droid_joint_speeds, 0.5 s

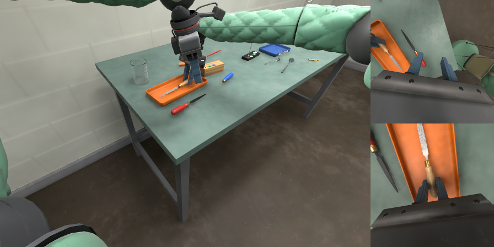R joints 102 5 -105 75 120 -78 95, 791 220 873, -22 13 -97, 51 86 0, 20. L joints 124 51 -107 128 111 -71 3, 589 132 1023, 9 -23 -97, -94 -34 0, 45. Torso joints 509. Camera 141 29 1271, 68 21 -70, 30 -95 0

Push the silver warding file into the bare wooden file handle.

[0.00, 0.00, 0.00, 0.00, 0.00, 0.00, 0.00, 0.66, 0.00, 0.00, 0.00, 0.00, 0.00, 0.00, 0.00, 0.59, 0.000]
